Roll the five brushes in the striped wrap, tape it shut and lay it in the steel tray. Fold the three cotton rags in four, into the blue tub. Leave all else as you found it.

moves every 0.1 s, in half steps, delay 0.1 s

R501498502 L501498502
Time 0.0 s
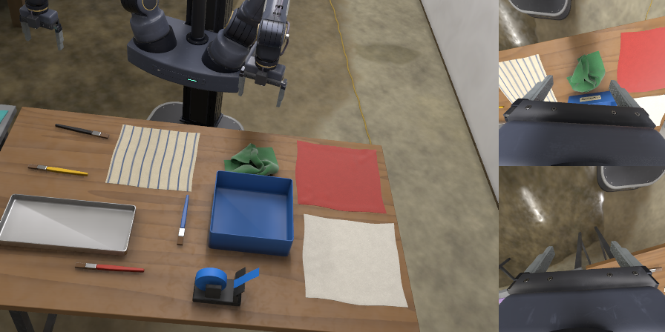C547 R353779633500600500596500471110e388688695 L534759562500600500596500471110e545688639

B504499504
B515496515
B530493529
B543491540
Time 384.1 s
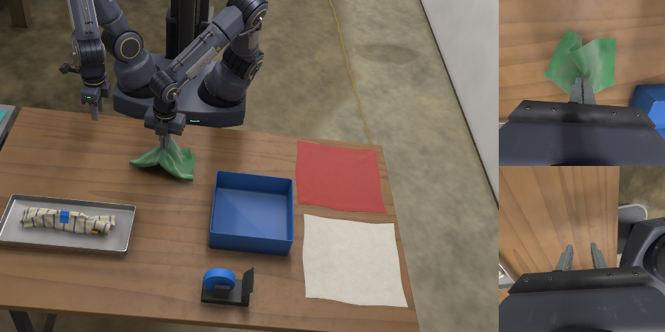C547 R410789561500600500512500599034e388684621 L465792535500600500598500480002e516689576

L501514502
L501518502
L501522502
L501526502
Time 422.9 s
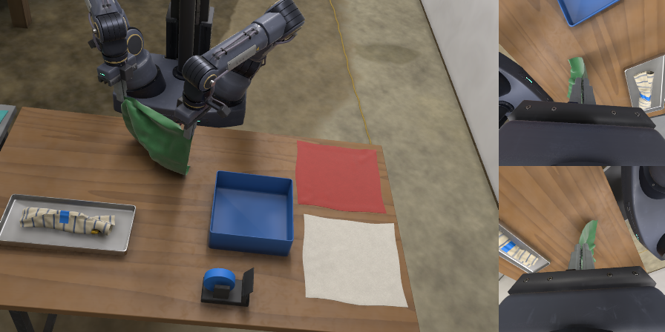C547 R432760553508599494554500584003e393682625 L484760521491599505446500416003e542693575

R510434515 L513436515
R510442515500498500500 L511442517
R509458511e512498514 L509458513
R506474508 L505472509
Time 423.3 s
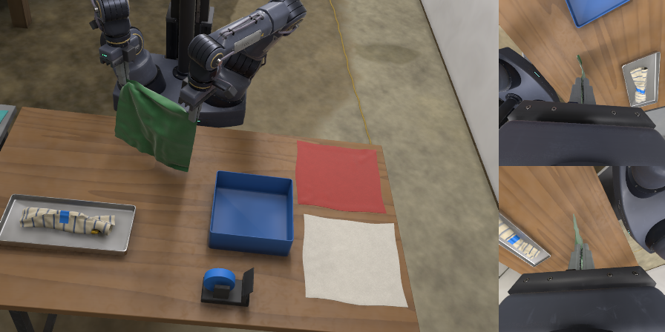C547 R434746556509599494553501585003e396681630 L486746524491599505447499415003e543690580

R504488505 L504486505
R500494503
R498498501
hold
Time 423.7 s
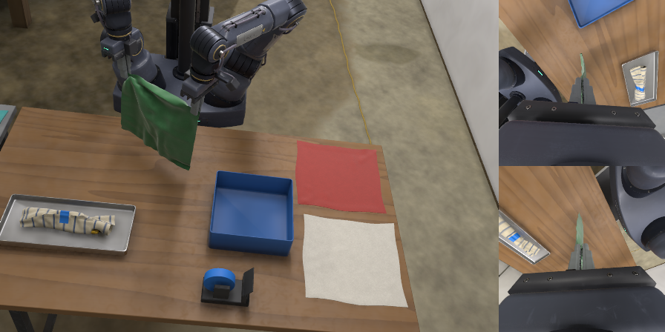C547 R435744557509599494553500585003e396681631 L487744524491599506447500415003e543690580

hold
hold
hold
hold
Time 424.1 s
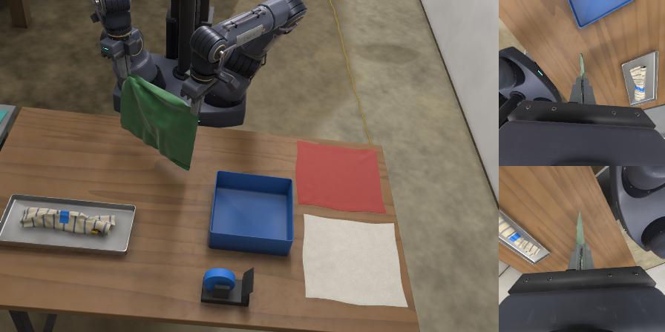C547 R435744556509599494553500585003e396681631 L487744524491599506447500415003e543690580

hold
hold
hold
hold
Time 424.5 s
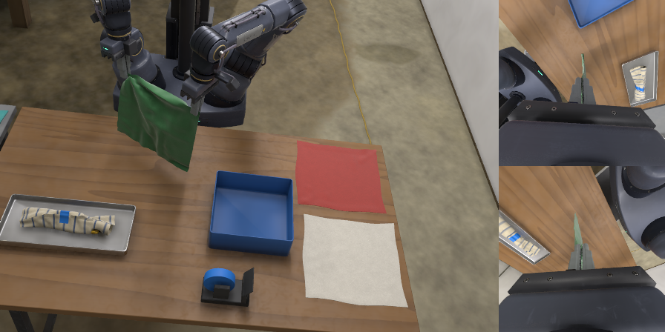C547 R435744556509599494553500585003e396681631 L487744524491599506447500415003e543690580

hold
hold
hold
hold
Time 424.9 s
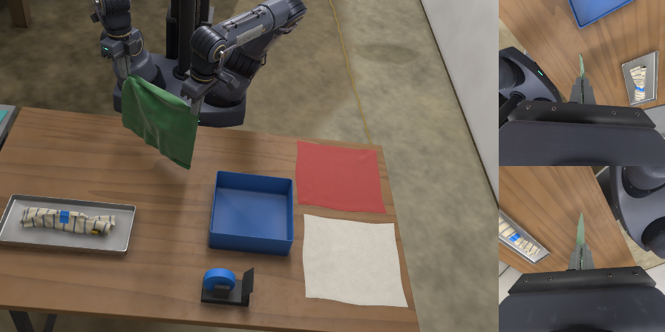C547 R435744556509599494553500585003e396681631 L487744524491599506447500415003e543690580

hold
hold
hold
hold
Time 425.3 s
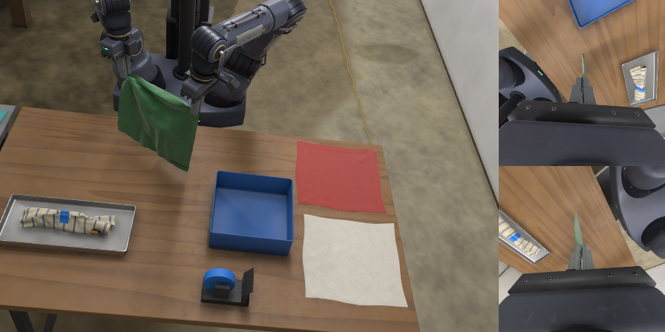C547 R435744556509599494553500585003e396681631 L487744524491599506447500415003e543690580

hold
hold
hold
hold
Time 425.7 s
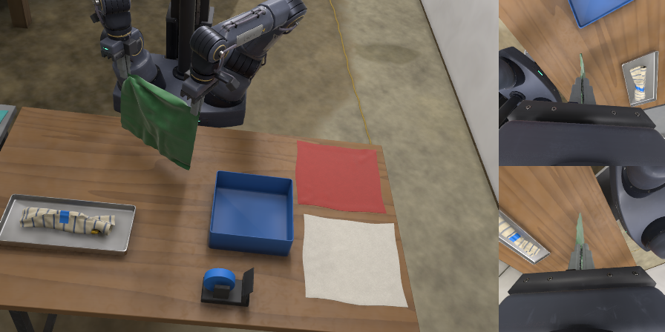C547 R435744556509599494553500585003e396681631 L487744524491599506447500415003e543690580

hold
hold
hold
hold
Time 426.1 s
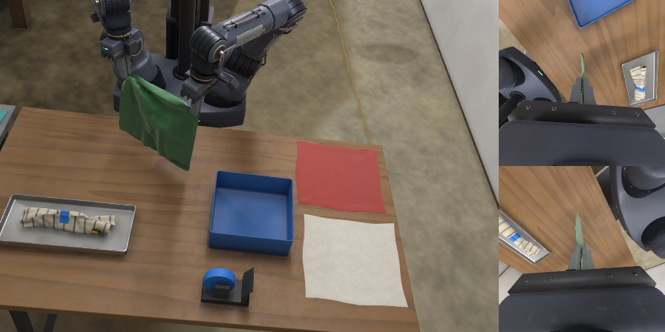C547 R435744556509599494553500585003e396681631 L487744524491599506447500415003e543690580

hold
hold
hold
hold
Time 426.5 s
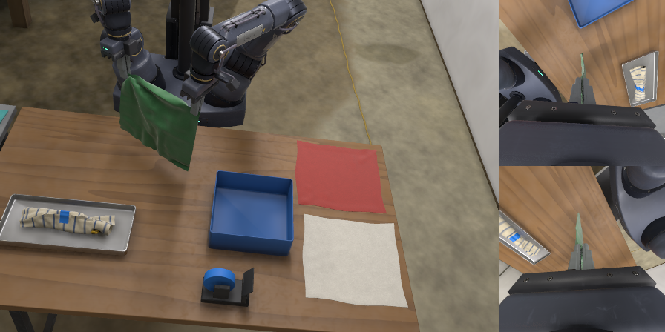C547 R435744556509599494553500585003e396681631 L487744524491599506447500415003e543690580

hold
R507504515502498499500 L507502515502500499500
R517508530504498499500 L517508530
R528514545504500499500 L528514545502500496500
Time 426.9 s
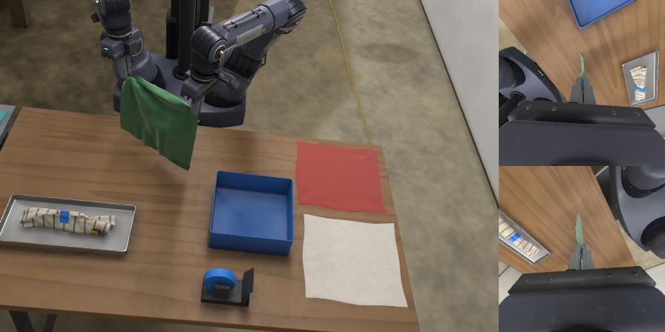C547 R436745558509599495552499585003e397681632 L488745526492599506447501415003e545689583

R531520552504500499500 L531520552503500495500
R527524548504500499500 L527524548
R521526534506500498500 L521526534505500496500
R505528509507500496500 L505526509506500495500
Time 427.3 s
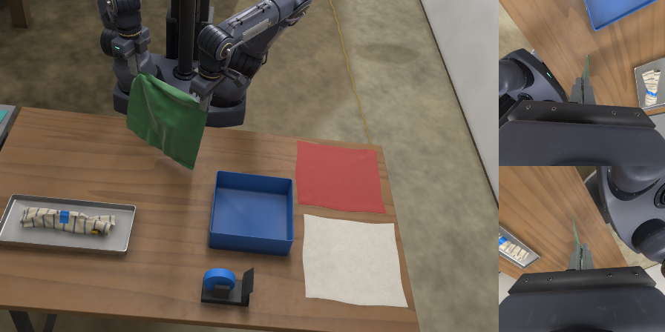C547 R442750568509600498552496585003e400681637 L494750536494600508447503415003e548687591

R490528485507498496500 L489528483506500495500
R476530463507498496500 L476530463506500495500
R467530449505500496500 L468530451507500496500e476532423
R465530446505500496500 L465530446506502498500e469538421
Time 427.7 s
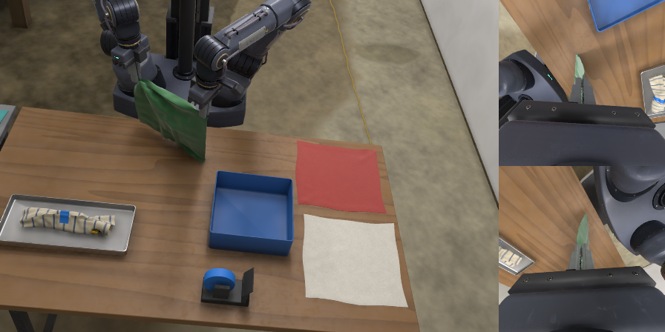C547 R439756563512599504551490585003e393682625 L491756531498599513447510415003e544691578

R466530448505500496500 L466530448505502496500
R468530451503500497500 L467530452
R470528455 L470530455
R472528458 L474528457
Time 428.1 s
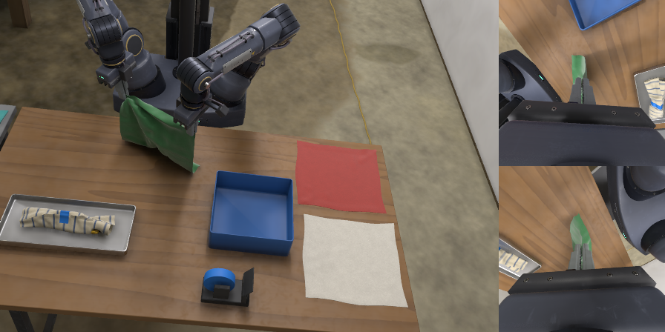C547 R431764550515599507551486585003e384686612 L483764518500599516447514416002e536699565

R472528458 L474528457
R474530457e470528449 L471530457
R475528458 L473530460
R473528460 L475528461
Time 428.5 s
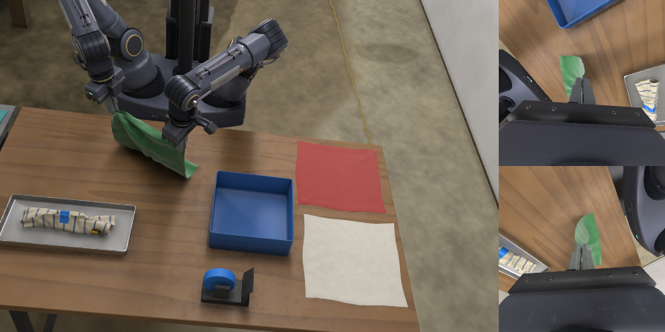C547 R426770542515599507551486585003e379692602 L477769509500599516447514416002e529706557

R475528461 L478528461
R476532460498500501500 L476532460498500501500
R475534458497500503500 L472536458497500503500
R474536457 L474536457
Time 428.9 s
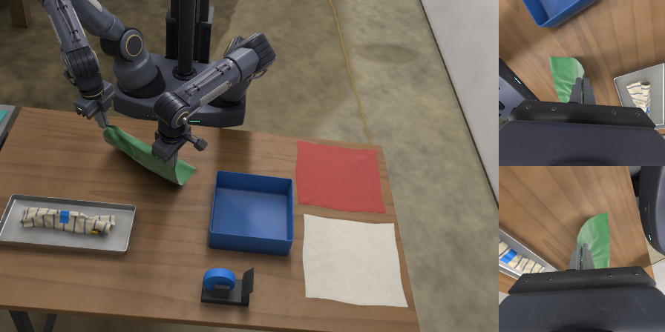C547 R420776532514599507551487585003e375697594 L472776500500599516447513416002e522713550

R472536458497500503500 L474536457496500501500
R476534463497500503500 L475534461494500502500
R479530466494500502500 L479532466
R485522476 L486522475497500503500
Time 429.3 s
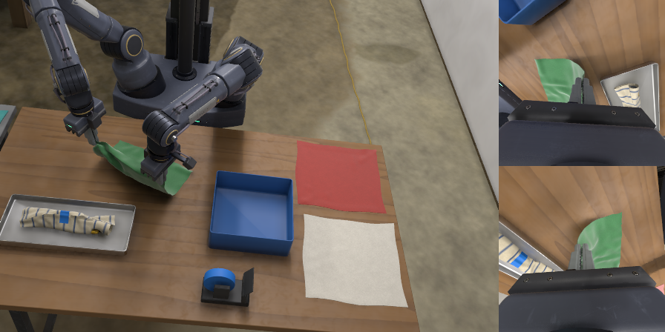C547 R414785523513599505551489585003e373702587 L466784491498599513447510416002e514722545

R490514485497500503500 L491514487497500503500
L498506494
R500500500
L501498502
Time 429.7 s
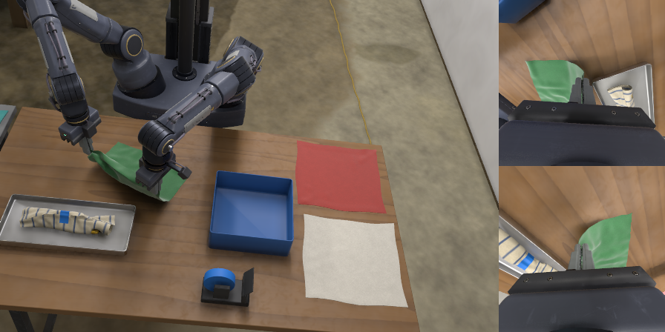C547 R412787520512599503552491585003e373703585 L464787488497599512447509416002e512725544

hold
hold
hold
R503500503497496503500 L503500510496494501500
R501502504492492506500 L508502519491490502500
